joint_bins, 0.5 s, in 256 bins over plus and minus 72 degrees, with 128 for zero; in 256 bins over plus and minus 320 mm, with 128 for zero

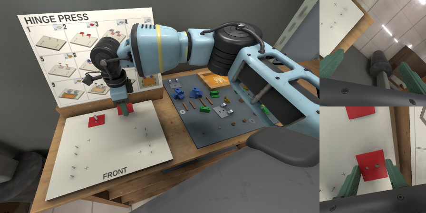R joints 128 16 -98 84 -81 85 -15, 541 -41 67, 0 0 -100, 99 -13 0, 49. L joints 153 63 -93 116 -63 107 -98, 399 308 242, -1 0 -100, -42 91 0, 110. Torso joints 369. Base. Head -25 48. Camera 199 -33 419, 61 -28 -74, -42 -91 0

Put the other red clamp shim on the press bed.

127 128 127 128 127 127 128 92 128 128 128 128 128 128 128 255 128 128 128 128 128 128
